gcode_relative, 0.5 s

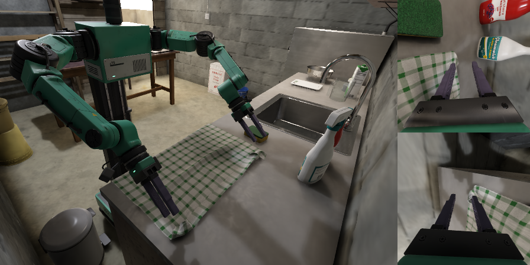R 686 -295 984, 77 0 -64, -64 0 -77, 40. L 700 182 985, 76 0 -65, 65 0 76, 40. Camera 923 -504 1411, -52 67 -53, 77 64 5

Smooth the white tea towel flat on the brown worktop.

T1 G91 G1 X0.3 Y1.2 Z1.5
T2 G91 G1 X0.4 Y-0.3 Z1.4
